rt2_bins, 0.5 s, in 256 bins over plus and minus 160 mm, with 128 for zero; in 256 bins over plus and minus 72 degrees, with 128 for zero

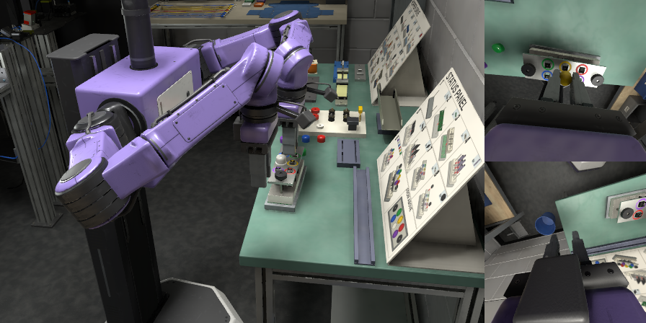R 422 -260 182, 0 0 -100, -6 100 0, 28. L 422 -18 121, -1 0 -100, 5 -100 0, 23. Camera 662 -1039 672, -29 82 -49, 95 31 -4

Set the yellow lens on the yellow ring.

0 128 128 128 128 128 128 179 128 129 127 128 128 129 223
